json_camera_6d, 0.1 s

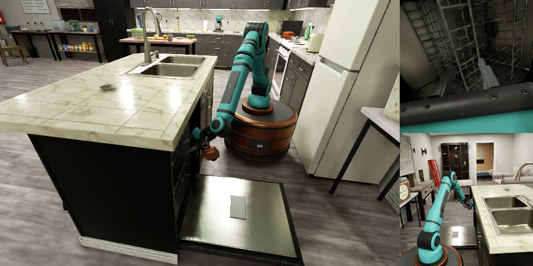R -77 74 1016, -78 44 43, 59 74 32, 45. Camera 1131, 2 -85 -52
{"arm": {"position": [-0.077, 0.074, 1.016], "rotation": [0.177, -0.508, 0.843, 0.594, 0.738, 0.320], "gripper": 0.045}}

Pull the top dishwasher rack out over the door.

{"arm": {"position": [-0.112, 0.082, 1.028], "rotation": [0.175, -0.508, 0.843, 0.593, 0.739, 0.321], "gripper": 0.045}}
